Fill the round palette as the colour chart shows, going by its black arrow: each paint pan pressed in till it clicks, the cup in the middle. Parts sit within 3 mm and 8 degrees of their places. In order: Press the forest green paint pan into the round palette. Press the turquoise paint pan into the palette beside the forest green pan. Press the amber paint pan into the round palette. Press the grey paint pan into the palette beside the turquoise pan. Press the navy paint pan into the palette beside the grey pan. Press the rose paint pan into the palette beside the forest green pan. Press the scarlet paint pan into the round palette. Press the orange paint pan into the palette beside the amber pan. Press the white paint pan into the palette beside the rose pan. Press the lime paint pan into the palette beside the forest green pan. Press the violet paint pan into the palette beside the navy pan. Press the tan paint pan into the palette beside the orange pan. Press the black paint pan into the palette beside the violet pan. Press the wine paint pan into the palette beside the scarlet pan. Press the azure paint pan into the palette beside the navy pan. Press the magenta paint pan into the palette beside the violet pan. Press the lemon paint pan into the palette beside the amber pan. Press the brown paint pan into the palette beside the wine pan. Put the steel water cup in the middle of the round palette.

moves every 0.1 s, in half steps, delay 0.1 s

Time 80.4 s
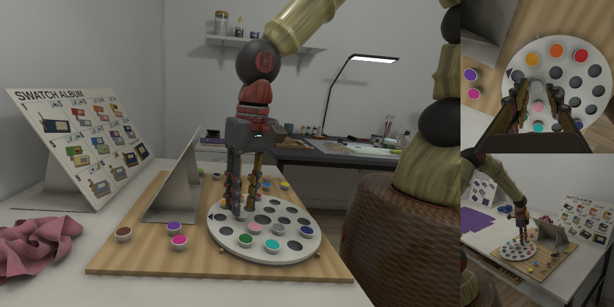C515 R514553359499600499588502547034e592413376

R479482598494536500503
R476494608496536501500
R474496608496536501500
R476496608496536501500
R478498609496536501500
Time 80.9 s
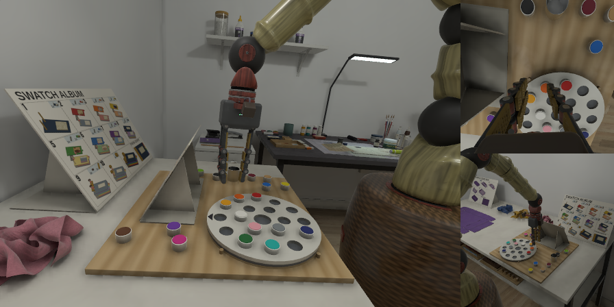C515 R507550385497600494599504515037e589413388

R476498610496536501500
R476496610496536501500
R476498608496536501500
R470498603496534499500
R451498585494536500500
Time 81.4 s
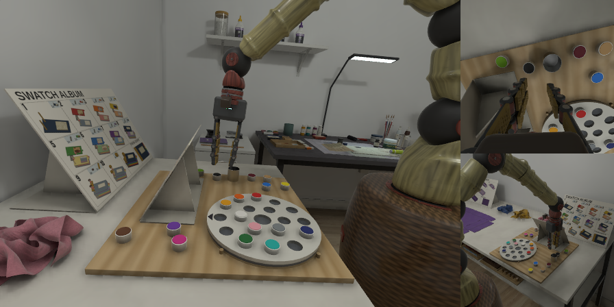C515 R500550414494599490598504481037e584418401

R432502561494536500500
R431514521496534499500
R439526489496534499500
R464528483496528501500
R489524491496520501500
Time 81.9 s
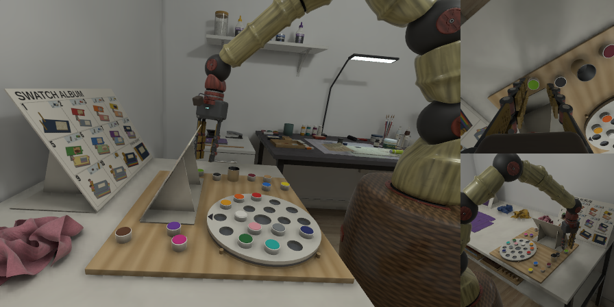C515 R483554423492599486587500451037e572427406

R501512497
hold
hold
hold
hold
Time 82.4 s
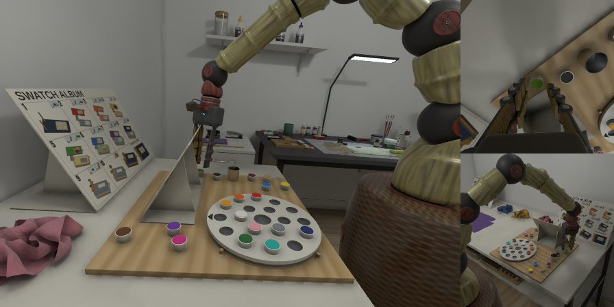C515 R483557422491599486584500446037e571427406

R503508501
R502518499
R502524499
R502518499500500500480
R503510501
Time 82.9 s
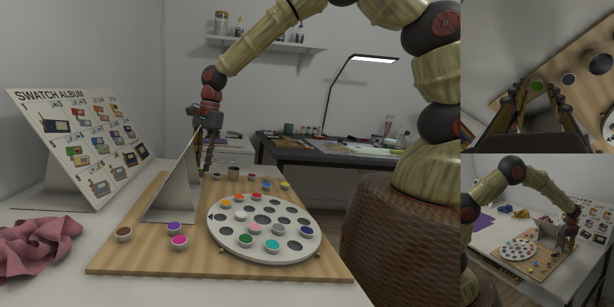C515 R483561422491599486584500446037e569430407

R503504501
hold
hold
hold
hold
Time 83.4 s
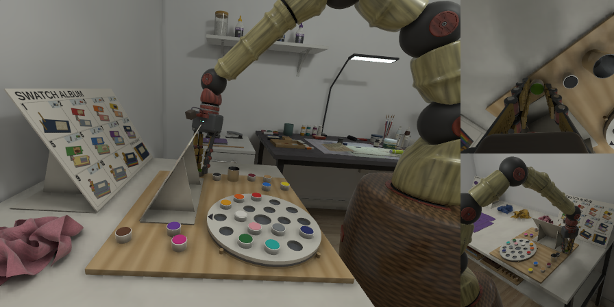C515 R483563422491599486584500446027e569430407

R503494501
R503490501
R503476501
R507462502501498502500
R524450509503488501500
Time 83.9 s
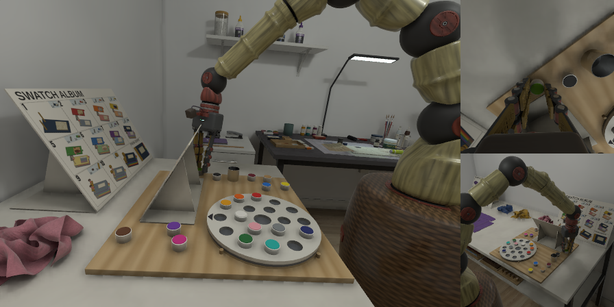C515 R483560422491599486584500446026e571428407

R545448514502476499500
R565462499501468497500
R571480472501466497500
R556492434501468497500
R531496407501468497500
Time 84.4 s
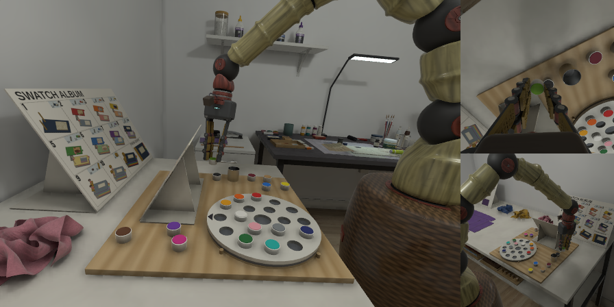C515 R496551419494599486595501468026e581419402

R519498394501468497500
R514498394500468500500
R515498396498468501500
R517496395497468499500
R514496394497468499500
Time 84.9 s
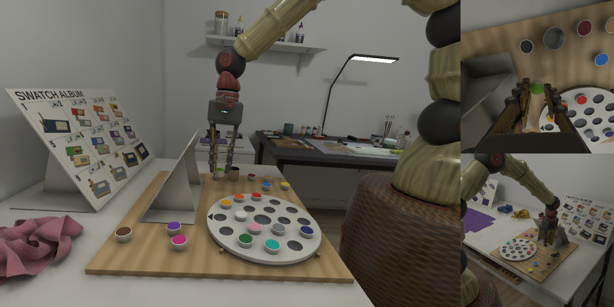C515 R501551392499599487600501497026e583417390

R514498394497468499500
R516498393497468499500
R517496395497468499500
R515496396496468499500
R513498396496468499500
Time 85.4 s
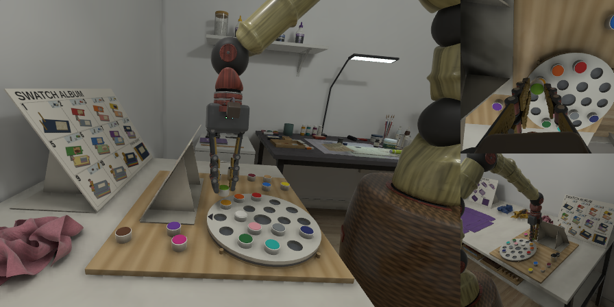C515 R504551363504599487596499527026e583417379

R512504407496468499500
R510512425496468499500
R508518455496476499500
R505518484496484501500
R504510499498492501500
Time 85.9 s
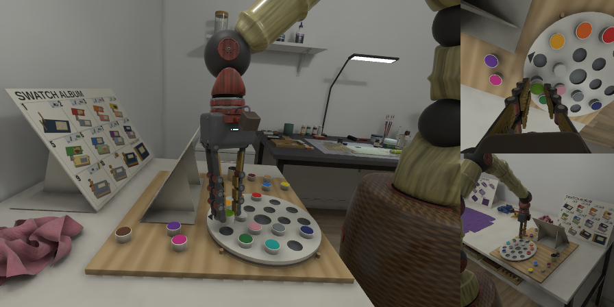C515 R507555344509599486586499551026e580420372

hold
hold
hold
hold
R501506502
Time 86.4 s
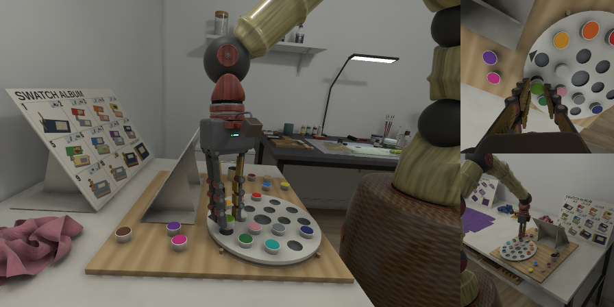C515 R507556344509599486585500553026e580420371

R501514502
R503516501
R503510501
R503512501
R503516501
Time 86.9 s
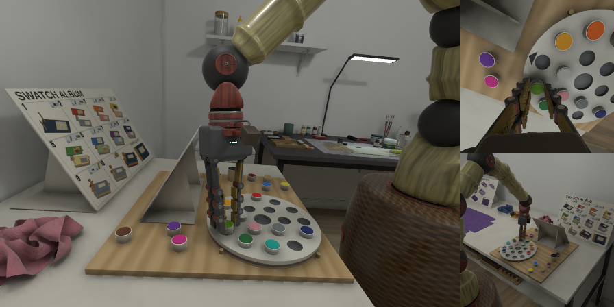C515 R506560344509599486585500553026e578422371

R503514501
R502514499
R502508499
R503500501
R503494501
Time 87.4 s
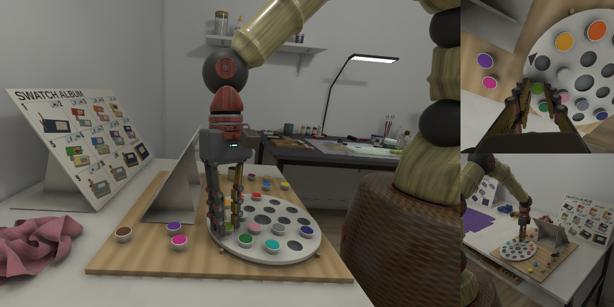C515 R507560344509599486585500553026e577423371

R503492501
hold
hold
R502494499498498501510
R502496499498498501507
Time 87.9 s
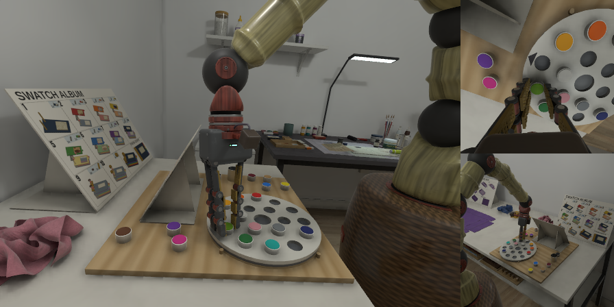C515 R507560344509599486585500553026e577422371

R502496499500500500500
hold
hold
hold
hold
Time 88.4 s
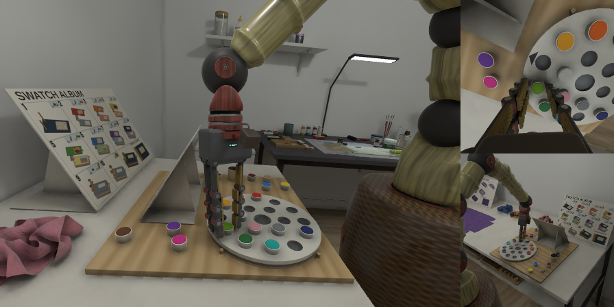C515 R506560344509599486585500553033e577422371

hold
R503480501
R498464501501500502503
R475460500509500508500
R449470499519500512500
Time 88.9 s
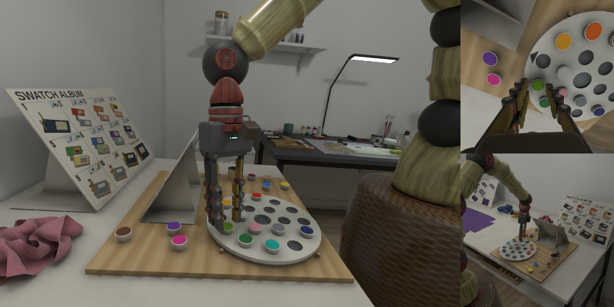C515 R504555344507599488585500553033e579421371

R425484496522500514500
R414494496522500514500
R419502498524500515500
R434508499522500516500
R460510499517500513500
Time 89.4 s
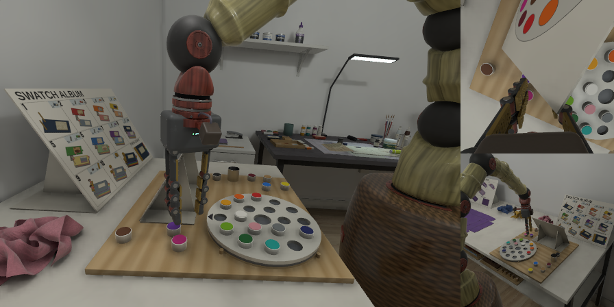C515 R484555343495600509585499553036e571427363

R479510501512500511500
R494506500
hold
hold
hold
R504508505
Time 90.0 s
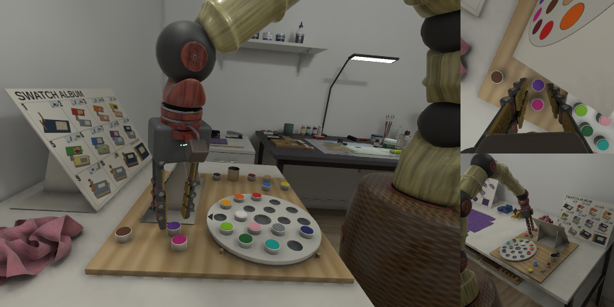C515 R481557343491599514585500553036e570429361

R504520507
R504526505
R503520501500500500481
R503512501
R503504501
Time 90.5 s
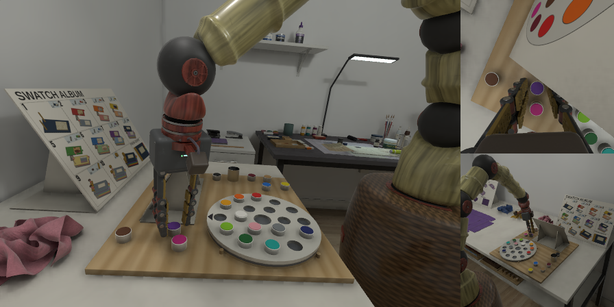C515 R481562344491599514585500553036e568431361

hold
hold
hold
hold
R503494501
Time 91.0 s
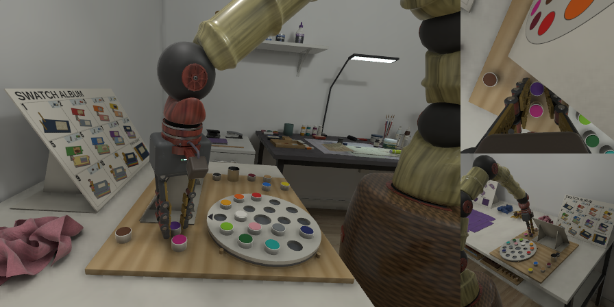C515 R481563344491599514585500553026e568432361

R503490501
R503476501
R507462502500498500500
R527450505500490500500
R550448510500480500500
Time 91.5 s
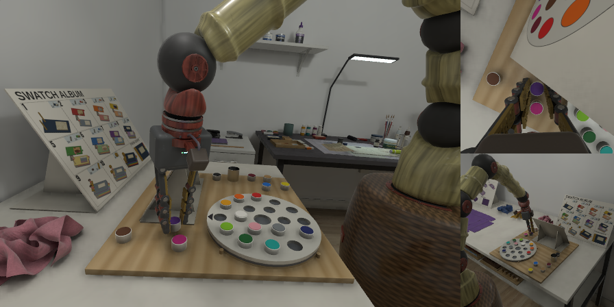C515 R482558344491599514584500554026e572427362

R577460516500476500500
R596480520499476498500
R605492521501476497500
R605496521501474497500
R605496521499474498500
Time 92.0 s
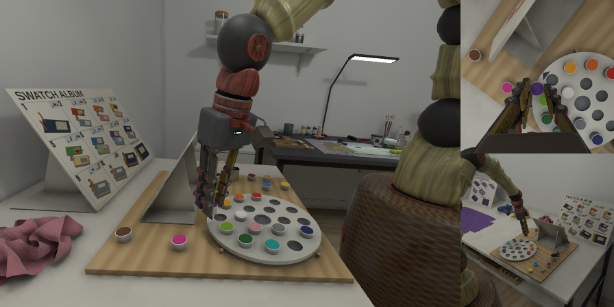C515 R504551348487599511570501571026e591415368

R607498522499476498500
R607496522501476497500
R607498522501476497500
R605496523501474497500
R603500522499474498500
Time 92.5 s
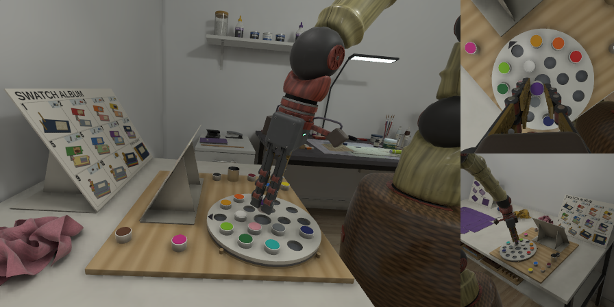C515 R532551354485599508551501586026e613407374

R591504519500476500500
R575512516502478499500
R546518510502482499500
R520520504499486498500
R504512501499492498500
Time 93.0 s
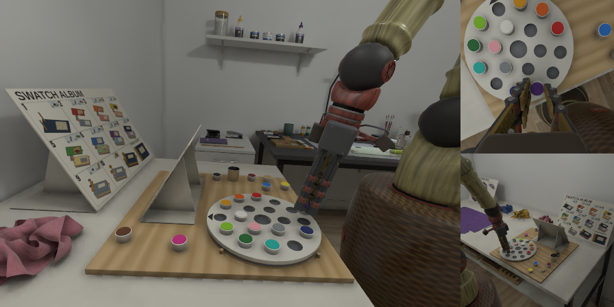C515 R551555358483598506533500594026e622405378

R503502501
hold
hold
R502504499
R501512496
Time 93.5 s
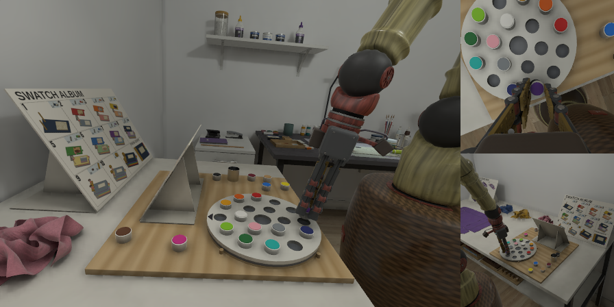C515 R551556358484599505531500595026e622405377

R501514497
R502512499
R503514501
R503518501
R503514501
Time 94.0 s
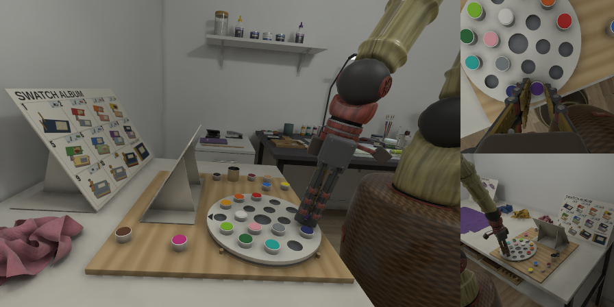C515 R551561358484599505531500595026e618407376

R503514501
R503506501
R503498501
R503494503
R503490503
